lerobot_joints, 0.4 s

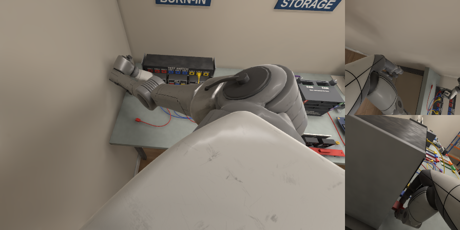R joints 49 9 11 26 -28 -99 146, 658 -431 55, 11 -18 -98, -79 -61 2, 5, tips 16 37 133, 17 66 134, 7 49 68, -12 46 60. L joints -34 55 -51 109 27 28 119, 206 229 51, 33 -93 16, -67 -11 74, 104, tips 9 10 133, 25 -112 135, 6 -113 135, -11 -113 131. Torso joints 911. Base. Head -47 59. Camera 98 -45 751, 36 -38 -85, -73 -69 0
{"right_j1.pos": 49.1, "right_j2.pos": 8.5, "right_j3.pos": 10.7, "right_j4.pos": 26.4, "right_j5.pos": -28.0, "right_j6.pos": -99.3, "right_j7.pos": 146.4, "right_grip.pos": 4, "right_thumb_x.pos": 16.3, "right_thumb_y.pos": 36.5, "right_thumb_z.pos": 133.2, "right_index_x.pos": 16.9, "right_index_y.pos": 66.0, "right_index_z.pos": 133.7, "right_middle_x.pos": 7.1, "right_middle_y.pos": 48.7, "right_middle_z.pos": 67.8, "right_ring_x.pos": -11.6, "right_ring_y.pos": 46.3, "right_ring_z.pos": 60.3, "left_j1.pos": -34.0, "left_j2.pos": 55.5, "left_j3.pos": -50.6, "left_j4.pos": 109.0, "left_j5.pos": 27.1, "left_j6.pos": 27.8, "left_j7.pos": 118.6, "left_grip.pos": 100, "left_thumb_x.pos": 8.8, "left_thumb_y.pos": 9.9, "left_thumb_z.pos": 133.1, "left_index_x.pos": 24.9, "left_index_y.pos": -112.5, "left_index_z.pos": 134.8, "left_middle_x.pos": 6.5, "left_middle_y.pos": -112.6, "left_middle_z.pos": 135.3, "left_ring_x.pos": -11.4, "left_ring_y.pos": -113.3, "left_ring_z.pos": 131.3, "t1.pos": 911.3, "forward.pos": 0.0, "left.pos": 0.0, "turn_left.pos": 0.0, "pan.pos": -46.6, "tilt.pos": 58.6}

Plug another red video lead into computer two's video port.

{"right_j1.pos": 49.9, "right_j2.pos": 9.1, "right_j3.pos": 10.5, "right_j4.pos": 24.3, "right_j5.pos": -27.6, "right_j6.pos": -98.0, "right_j7.pos": 146.9, "right_grip.pos": 0, "right_thumb_x.pos": 20.3, "right_thumb_y.pos": 70.5, "right_thumb_z.pos": 117.2, "right_index_x.pos": 22.9, "right_index_y.pos": 35.0, "right_index_z.pos": 118.7, "right_middle_x.pos": 7.0, "right_middle_y.pos": 48.1, "right_middle_z.pos": 68.1, "right_ring_x.pos": -11.6, "right_ring_y.pos": 46.3, "right_ring_z.pos": 60.2, "left_j1.pos": -34.0, "left_j2.pos": 55.4, "left_j3.pos": -50.5, "left_j4.pos": 109.2, "left_j5.pos": 27.1, "left_j6.pos": 27.4, "left_j7.pos": 118.6, "left_grip.pos": 100, "left_thumb_x.pos": 8.8, "left_thumb_y.pos": 9.9, "left_thumb_z.pos": 133.1, "left_index_x.pos": 24.9, "left_index_y.pos": -112.5, "left_index_z.pos": 134.8, "left_middle_x.pos": 6.5, "left_middle_y.pos": -112.6, "left_middle_z.pos": 135.3, "left_ring_x.pos": -11.4, "left_ring_y.pos": -113.3, "left_ring_z.pos": 131.3, "t1.pos": 911.2, "forward.pos": 0.0, "left.pos": 0.0, "turn_left.pos": 0.0, "pan.pos": -46.6, "tilt.pos": 58.6}
